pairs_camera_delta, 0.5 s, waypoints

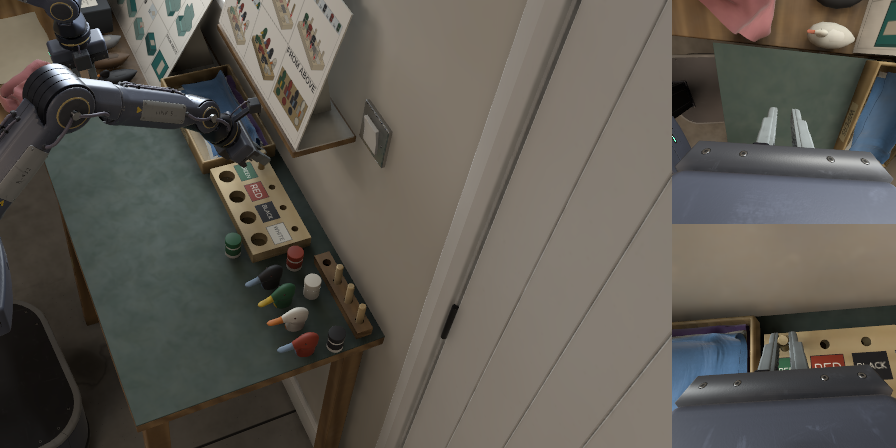R -161 -147 1797, 49 30 82, 43 73 -53, 12. L -537 -302 1784, -3 61 79, 90 -33 28, 18. Base. Camera 1362, 11 -64 -76

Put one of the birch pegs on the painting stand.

R: position x=+0 y=+5 z=+6 rotation rx=-0.6 ry=+0.5 rz=+0.2 grip=-12 | L: position x=+0 y=+0 z=+0 rotation rx=+0.4 ry=+0.5 rz=-0.3 grip=-1 | base forward=+0 left=+0 turn_left=+0.0
